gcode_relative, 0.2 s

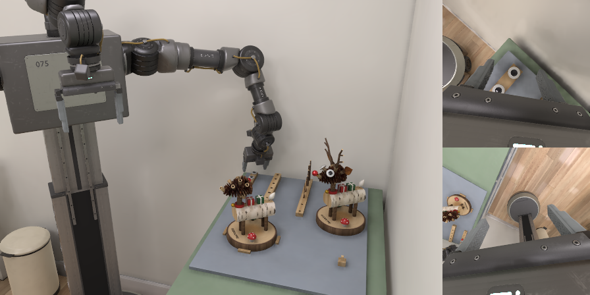R 527 4 1353, 0 0 -100, 0 -100 0, 110. L 86 690 904, -49 12 -87, 25 97 0, 80. Base. Camera 1471 -126 1662, -83 40 -38, 44 90 -2

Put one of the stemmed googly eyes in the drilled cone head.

T2 G91 G1 X-0.2 Y-0.7 Z-7.5
